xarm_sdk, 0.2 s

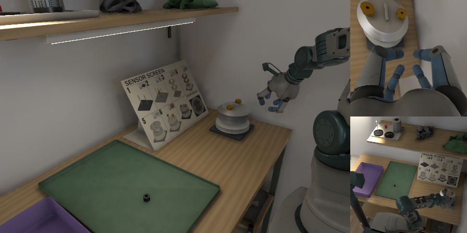R 342 -411 157, 47 -38 -80, -71 -70 -9, 37, tips 0 -28 157, 28 0 157, 0 28 157, -28 0 157. Base. Camera 119 498 532, 55 -71 -45, -80 -60 -3
arm.set_servo_cartesian([342.4, -411.2, 157.0, -173.9, -36.6, -49.4])
arm.set_gripper_position(198)
arm.move_thumb(0.0, -28.2, 157.1)
arm.move_index(28.1, 0.0, 157.2)
arm.move_middle(0.0, 28.1, 157.4)
arm.move_ring(-28.1, 0.0, 157.2)
base.move(0.0, 0.0, 0.0)

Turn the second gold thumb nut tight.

finish()
